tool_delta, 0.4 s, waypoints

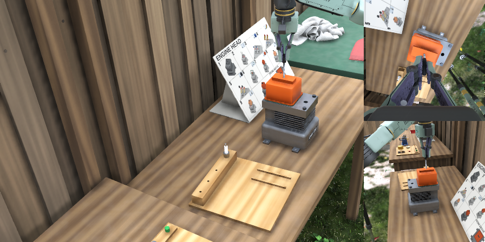R 269 754 1465, 0 100 0, 96 0 -28, 7. Base. Camera 1088, -6 56 83, 99 11 0

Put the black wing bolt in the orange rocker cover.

R500500538500500500493
